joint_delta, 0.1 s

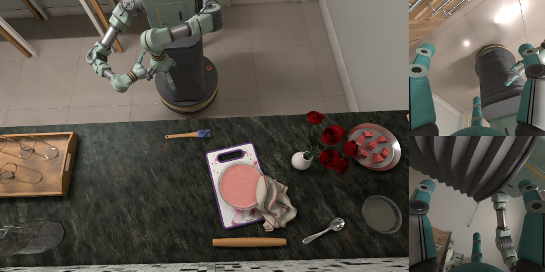R joints 46 46 -52 105 -65 104 69, 304 -109 842, -66 74 -8, -4 8 100, 142, tips 0 -82 147, 71 41 147, -71 41 147. L joints 118 4 -95 65 -106 122 -70, 522 -17 987, 0 0 -100, 0 -100 0, 142, tips 0 82 147, 71 -41 147, -71 -41 147. Torso joints 175. Base. Camera 1179 181 1899, -36 -2 -93, 3 100 -4

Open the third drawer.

R604486384538319487571500t500500500i500500500 L499500500501500499501500 B500500500
